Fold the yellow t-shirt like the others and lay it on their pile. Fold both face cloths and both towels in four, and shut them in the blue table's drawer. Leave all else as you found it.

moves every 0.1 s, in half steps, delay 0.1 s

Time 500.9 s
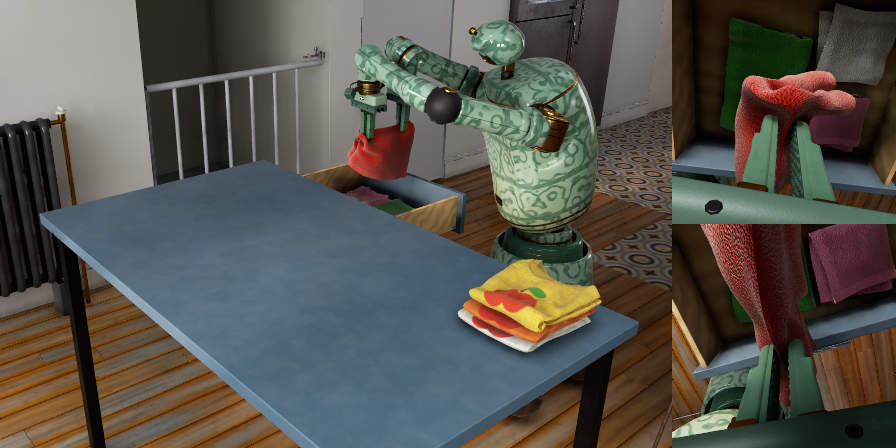C523 R544654790496600497441500580009e548608863 L517655770500600500441500580011e564616717

R466532508499490502500 L472532497500490500500
R477522507501492503500 L480522498500492500500
R491510503 L492510499
hold
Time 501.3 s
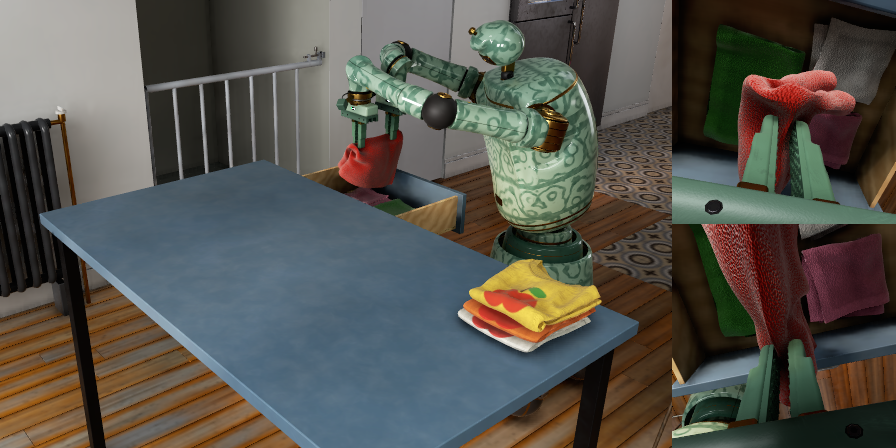C523 R537661791495600497436499576009e547612865 L512662770500600500436500577011e563621720

R502498501
hold
hold
hold
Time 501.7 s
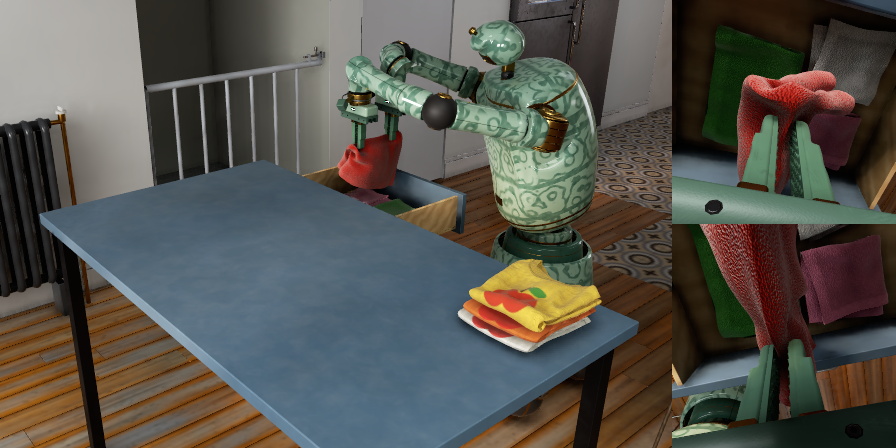C523 R537661791495600497436499577009e547612865 L512662770500600500436500577011e563621720

hold
hold
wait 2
R504510499 L501510498501498503500
R505524497504498501500 L503524497503498503500
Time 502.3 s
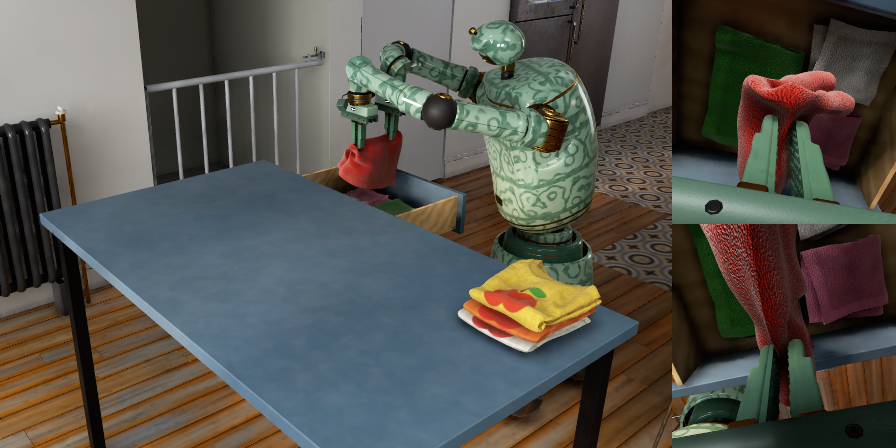C523 R537661791495600497436499577009e547612865 L512662770500600500436500577011e563622720

R506540496507498504500 L504538495506500506500
R508548494508500507500 L507548492508500507500
R509552492508500509500 L509552492510498507500
R509554492510498509500 L507552492510498509500
